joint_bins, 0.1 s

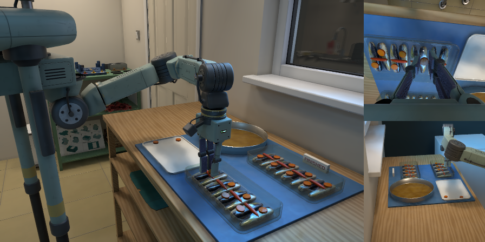R joints 14 108 84 101 -109 -93 -106, 423 -450 84, 0 1 -100, 17 99 1, 20. Torso joints 617. Base. Camera -75 -880 451, 63 70 -34, 74 -67 0

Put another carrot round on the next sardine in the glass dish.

128 128 128 128 128 128 128 39 128 128 128 128
